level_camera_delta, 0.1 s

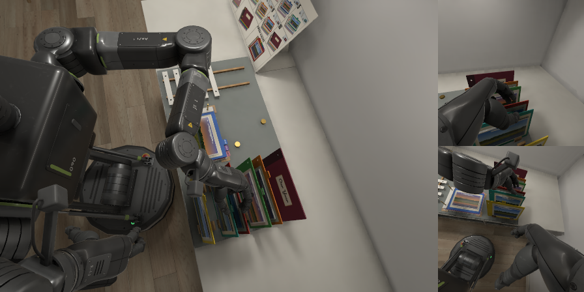R -177 489 -21, -41 88 26, 89 44 -9, 96, tips 15 -12 123, 23 106 124, 6 106 125, -10 40 66, -22 39 60. L 96 589 34, 20 75 -64, -96 3 -26, 25, tips 15 -27 125, 24 -67 126, 7 -67 126, -10 -40 66, -21 -39 60. Base. Camera 1592, 9 94 32, 100 -9 0

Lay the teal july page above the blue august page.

R500500500500500500500t500500500m500500500r500500501l501500500 L500501500500500500497t500497500i500503500m500503500r500500500l501500499
